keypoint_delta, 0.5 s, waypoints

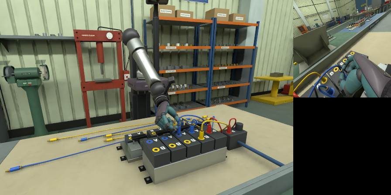R 118 261 531, 63 59 -51, -63 0 -77, 0, tips 18 38 106, 19 62 107, 6 45 63, -10 43 56, -22 42 51. Base. Camera 1212, -1 25 97, 100 3 0

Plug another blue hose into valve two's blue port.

R501510501499502500499502500t504528477i506470477m500500500r500500500l500500500 B500500500
